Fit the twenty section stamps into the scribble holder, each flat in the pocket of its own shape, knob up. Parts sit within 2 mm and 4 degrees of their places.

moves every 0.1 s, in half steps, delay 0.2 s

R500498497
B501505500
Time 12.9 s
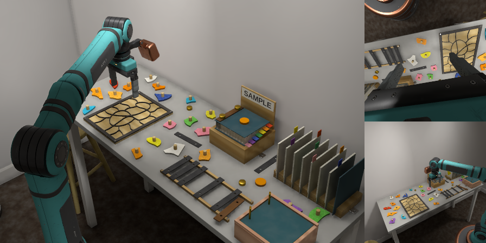C536 R441732623500600500430500572110

B504518500
B508533500
B511542500
B511541500
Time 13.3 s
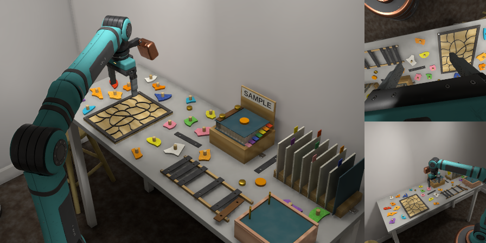C536 R438732628500600500430500572110

B508531499
B504515500
hold
hold
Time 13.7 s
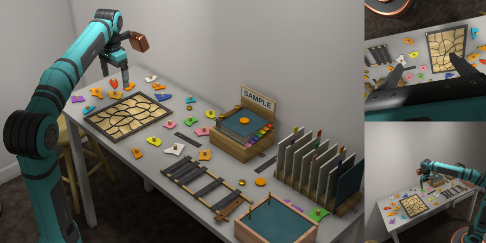C536 R431733641500600500430500572110

hold
hold
hold
hold
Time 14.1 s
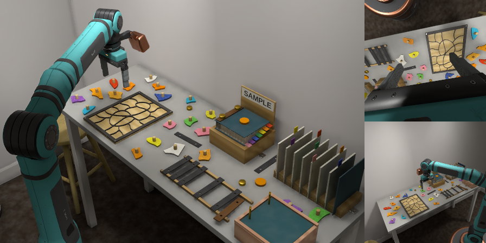C536 R431733641500600500430500572110

R510508496500500500460
R521520495500500500460
R544544492500500500460
R566566489500500500460
R586588486500500500471
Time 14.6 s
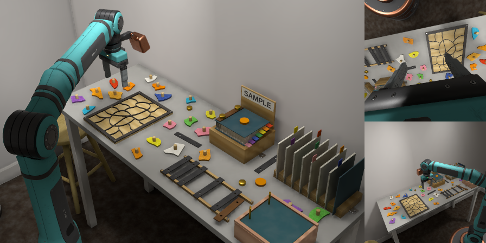C536 R433734640500600500430500572070

R599598484
R600602483
R595596483
R582582485
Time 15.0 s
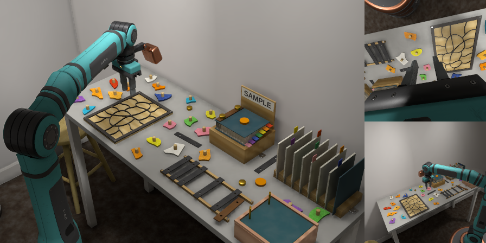C536 R449751639499600499430500572036

R566566489
R549548492
R534532494
hold
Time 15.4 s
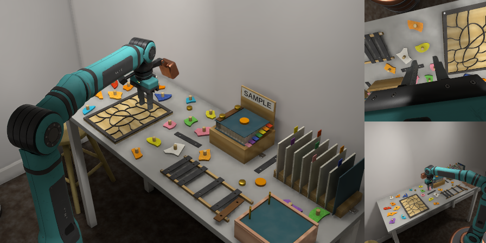C536 R459762637499600500430500572036

R507506496
hold
hold
hold
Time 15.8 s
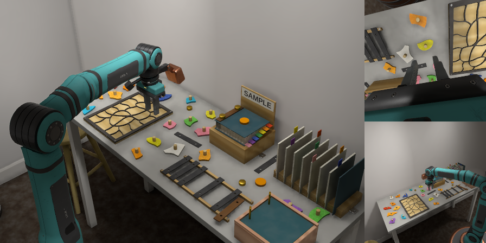C536 R463765636500600500430500572036

hold
hold
R499496496
R499494496
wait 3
E500502
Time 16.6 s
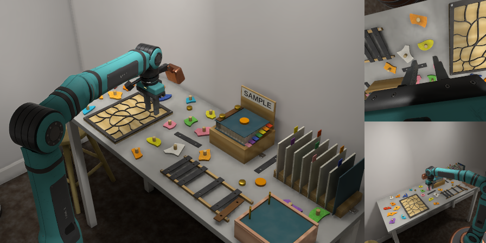C536 R463765636500600500430500572036

E501518
E504548
E506582
E508608
E509619
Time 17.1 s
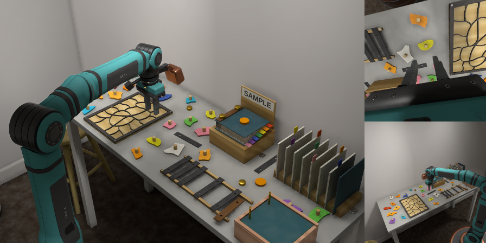C536 R463765636500600500430500572036

E509610
E507584
hold
hold
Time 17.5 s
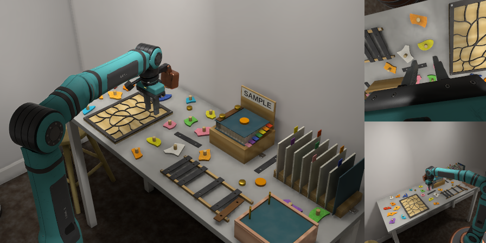C536 R463765636500600500430500572036

hold
hold
hold
hold
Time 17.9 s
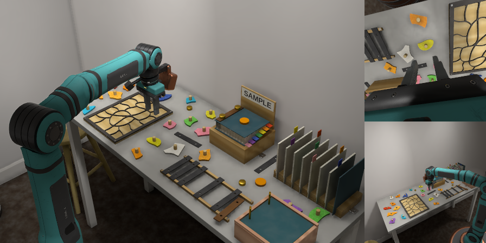C536 R463765636500600500430500572036

hold
R499510499
R499524499
R499552499
R499578499
R497596497
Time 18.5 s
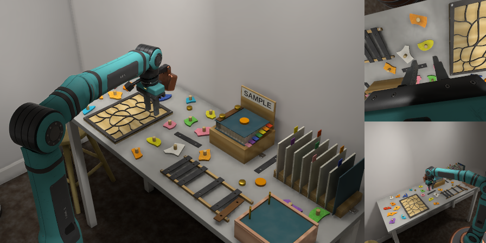C536 R463767636500600500430500572036

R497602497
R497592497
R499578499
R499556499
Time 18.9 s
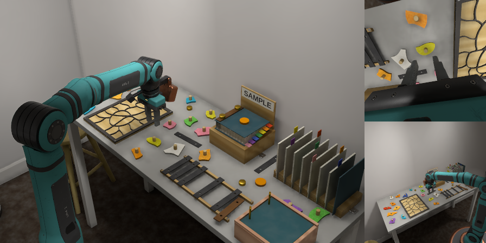C536 R462782636500600499430500572036

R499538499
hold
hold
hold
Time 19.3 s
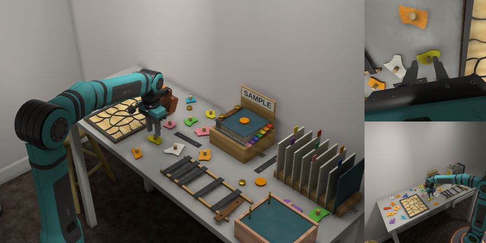C536 R462792636500600499430500572036

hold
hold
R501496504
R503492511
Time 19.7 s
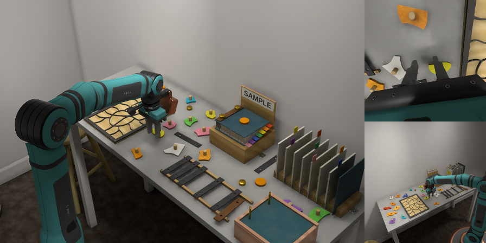C536 R462792636500600500430500572036

R508492532
R509492551
R511496561
R511500558
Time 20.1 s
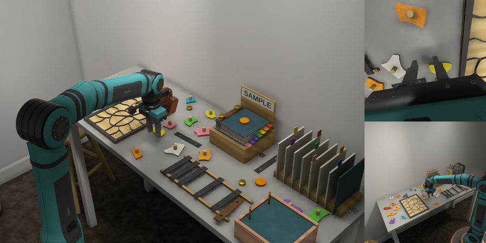C536 R463792639500600500430500572036

R508502544
R506504528
hold
hold
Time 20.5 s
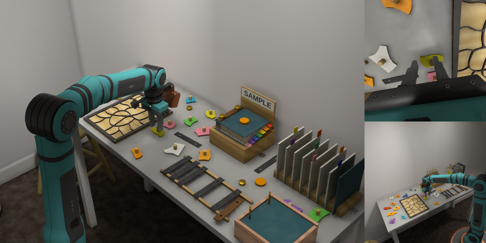C536 R465792648500600499430500572036

R500498500
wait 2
R501494504
R503492511
R503494517
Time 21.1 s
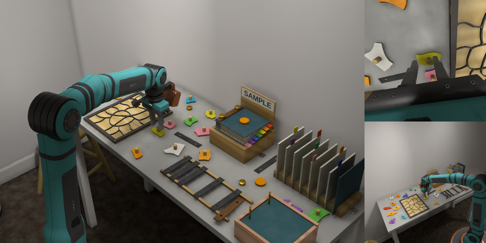C536 R465792650500600500430500572036

R503498517
R502500510
hold
R500500500
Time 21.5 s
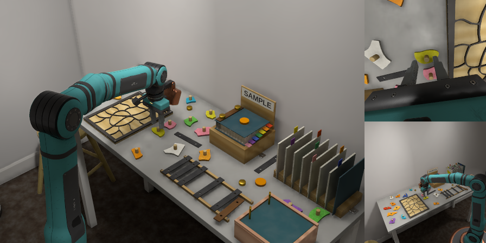C536 R465792652500600500430500572036

hold
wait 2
R500512497
R500524497501500499494
R500534497
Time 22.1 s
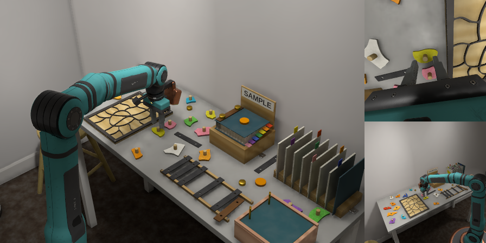C536 R465792653500600500430500572036

R500532497
R500524497
R500514497500500500470
R500504497
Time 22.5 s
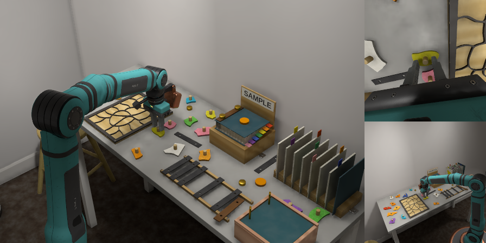C536 R466798653500600500430500572030

R499496499
hold
hold
hold
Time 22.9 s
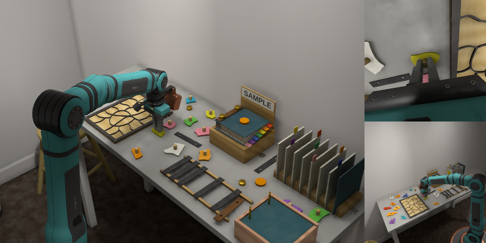C536 R465799653500600500430500572013

R499482499
R497464503
R488440527501496501500
R478428557501490501500
R463436595500484500500
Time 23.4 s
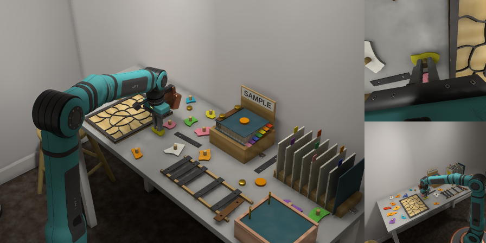C536 R465796653500600500430500572013

R452456624500478500500
R444474641500474500500
R442486648500474500500
R441496645501474502500
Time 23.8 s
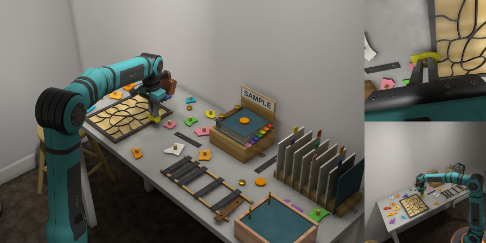C536 R460787668500600500424501565013

R445506635501476502500
R456526607501480502500
R470542577
R482544544
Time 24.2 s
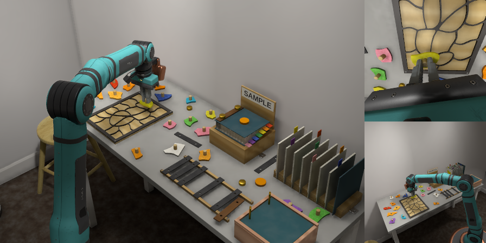C536 R450787691500600499416501554013

R492536518
R496522505
hold
hold
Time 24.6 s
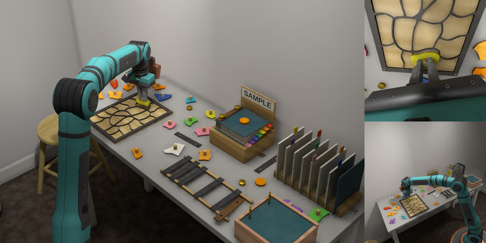C536 R448794699500600500414500551013

hold
hold
R501500497500496500500
R501502497
R501506497500496500500
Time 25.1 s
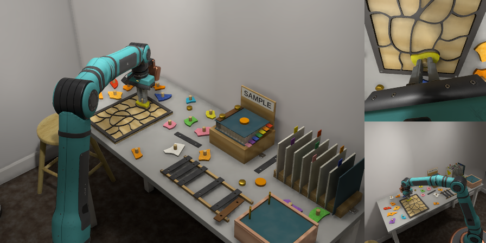C536 R447795699500600500414500550013

R501508497
R501508497
R501508497
hold
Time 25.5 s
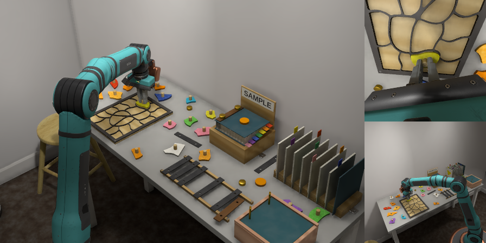C536 R447796699500600500413500549013

hold
hold
R499498498500500500514
hold
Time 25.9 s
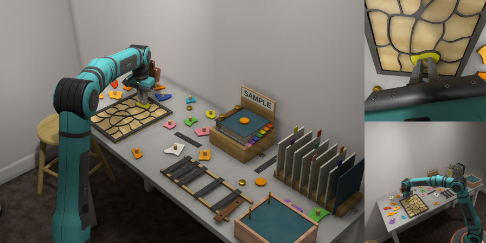C536 R447797699500600500413500549013

hold
hold
R501490497
R502478499
R511462508502492499500
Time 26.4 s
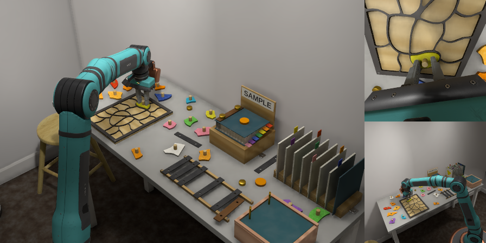C536 R447797699500600500413500549027

R528448521502478499500
R546448539500458500500
R562460552500438500500
R572478560500424500510
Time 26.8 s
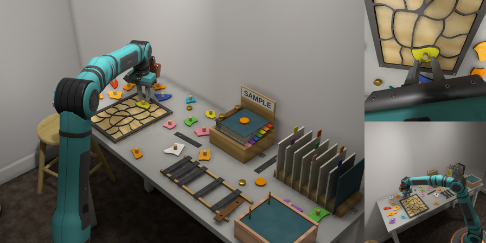C536 R451790702500600500408500540027

R576490563500418500500
R570502559500422500500
R561512551500432500500
R543520535502450500500
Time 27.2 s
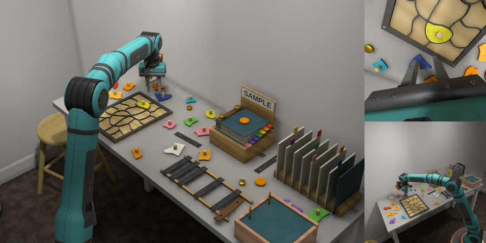C536 R464788714500600500400500493037

R524522519502470500500
R511518508
hold
hold
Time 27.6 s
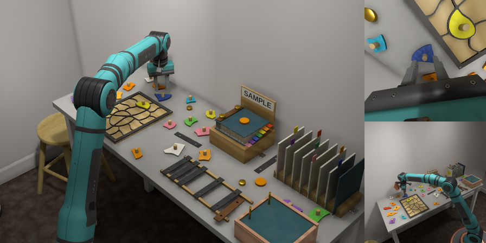C536 R468792717500600500403500476037

hold
hold
R499512498
R499524498500500500494
R499534498
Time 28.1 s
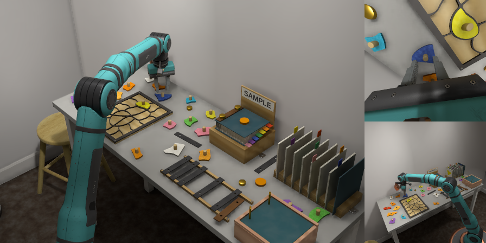C536 R468793718500600500403500476037

R500532498
R501522496
R501512496500500500470
hold
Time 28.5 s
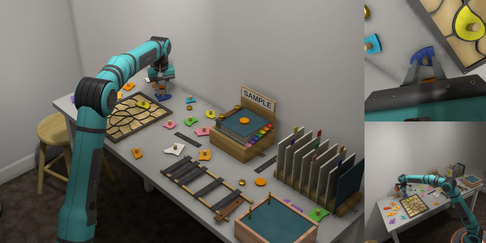C536 R468798718500600500403500476031

R500498498
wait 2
R499482498
R495464495500502500500
R480440481500516500500
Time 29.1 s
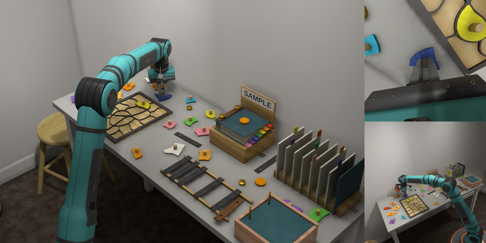C536 R468799718500600500403500476013

R464428464500534500500
R446434451500558500500
R437452442500576500500
R433472440500588500500
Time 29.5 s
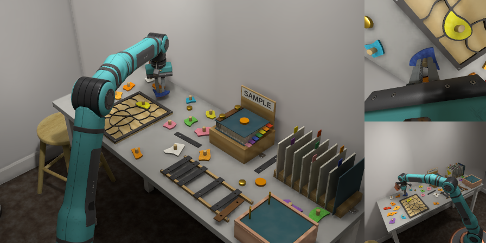C536 R463789713500600500400500491013

R431486435500594500500
R430490434500596500500
R429492433500596500500
R430494435500596500500
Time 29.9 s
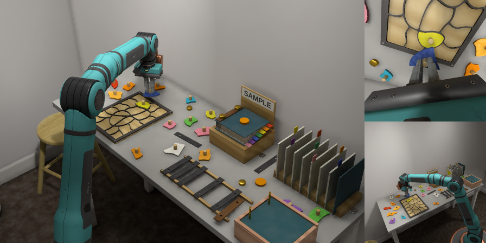C536 R452786704500600500408500540013

R430494435500596500500
R429494434500596500500
R427494434500594500500
R429494434500594500500
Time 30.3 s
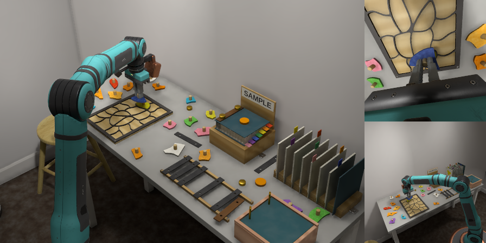C536 R440786692500600500447500585013

R428494435500596500500
R428500435499596502500
R431508435500592502500
R439526442500576502500
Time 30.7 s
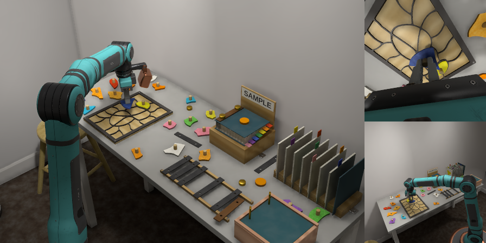C536 R428786682500600500498500600013

R450542452500554500500
R467546469500532500500
R481538482
R494522491
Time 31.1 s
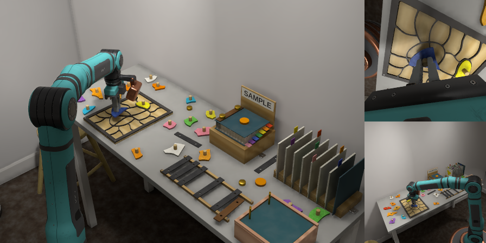C536 R421791676500600500526500596013

hold
hold
hold
hold
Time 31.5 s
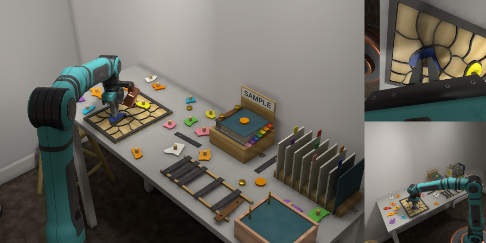C536 R420794675500600500529500596013

R501500498500498500500
R503504495
R503508495
R501508496
R501508498
R499508498
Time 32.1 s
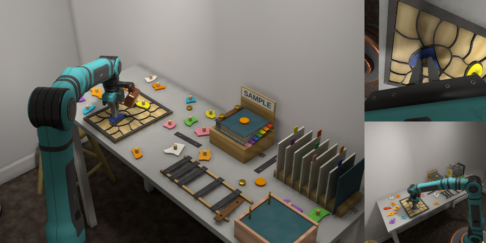C536 R420795675500600500528500596013

hold
hold
hold
R499498498500500500514
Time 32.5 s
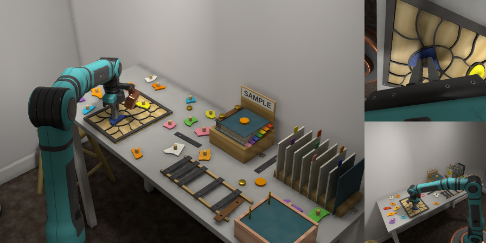C536 R420797675500600500528500596013

hold
hold
hold
R501494498
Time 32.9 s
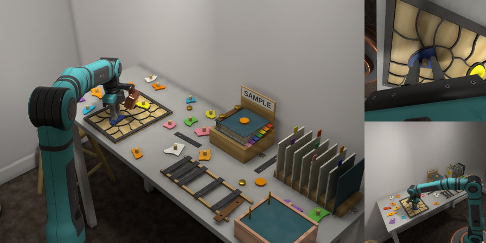C536 R420797675500600500528500596027

R499482498
R492468502500498500500
R468452518500492500500
R438444539500484500500
R404454560500474500500
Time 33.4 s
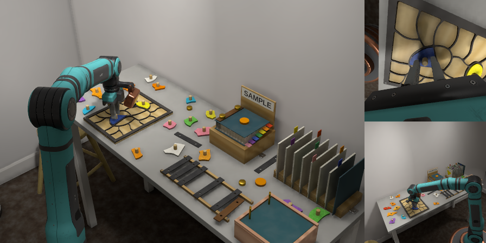C536 R419793675500600500527500596027

R382472573500464500509
R375488578500460500500
R381498576500460502500
R398506562502468502500
